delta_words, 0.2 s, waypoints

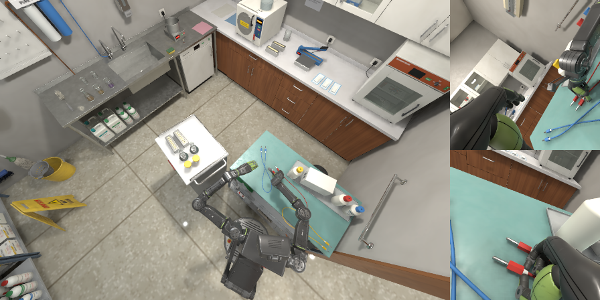R 467 1517 429, -13 97 21, 85 0 53, 0, tips 18 35 106, 19 55 107, 6 44 74, -10 40 65, -21 39 59. L 204 1284 410, 42 78 46, -81 55 -19, 96, tips 15 12 123, 21 -106 124, 4 -106 125, -13 -107 122, -28 -104 102. Base. Camera 1513, 0 91 40, 100 -1 0

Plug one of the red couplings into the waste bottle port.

R up 14 tipaway 0t501508495i502493496m500500498r500500497l501500498 L right 0 B500500500
